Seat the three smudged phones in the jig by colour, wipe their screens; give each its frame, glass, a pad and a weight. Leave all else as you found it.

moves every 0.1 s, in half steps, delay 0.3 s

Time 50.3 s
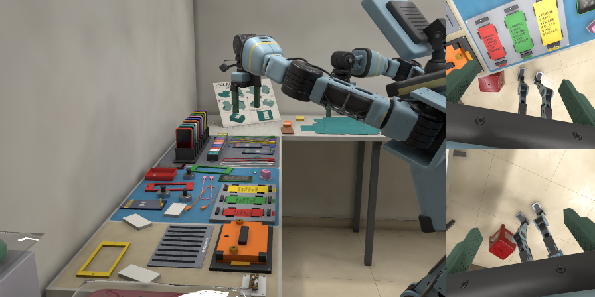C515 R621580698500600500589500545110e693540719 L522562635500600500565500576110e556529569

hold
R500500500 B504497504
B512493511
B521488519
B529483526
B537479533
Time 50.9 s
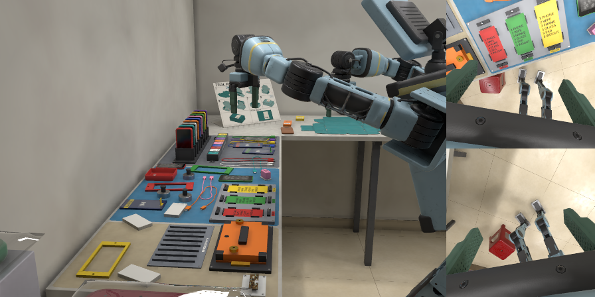C515 R621580698500600500589500545110e693540720 L521562635499600500565501576110e557529570

B544475540
B549472545
B553470549
L499500502 B557468552
B560467554
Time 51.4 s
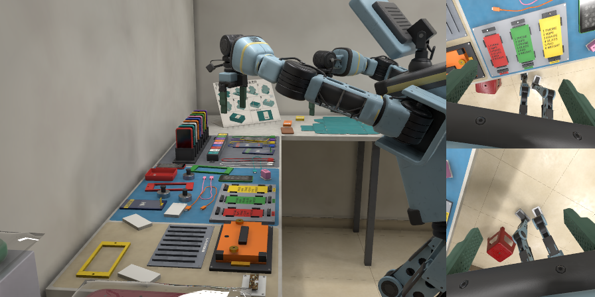C515 R603580709500600500584500555110e671540739 L510562636499600500557501582110e552529575

B560467554
B560468554
R499498498500502500500 B559468553
B555470549
R501500498 B551472546
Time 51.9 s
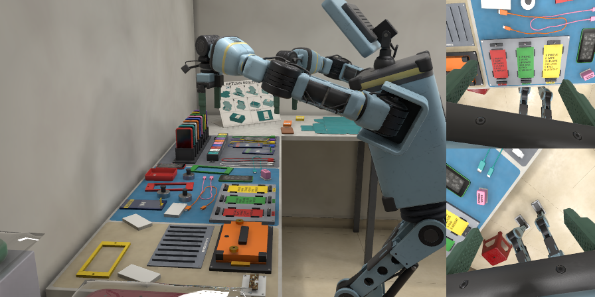C515 R566580725500600500572500570110e628540767 L489562635500600500539501592110e543529583

B546475542
B539478536
B531481529
B523486522
B516491515
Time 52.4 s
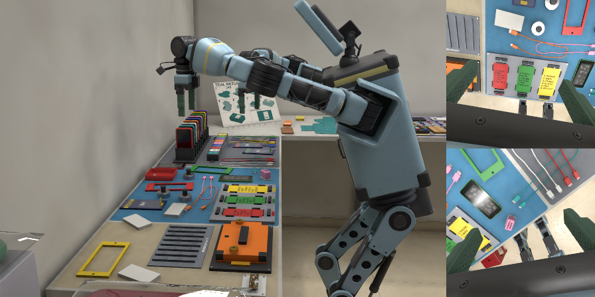C515 R529580732500600500559500581110e583540784 L470562630500600499522501598110e532529588

B507496507
hold
hold
hold
hold
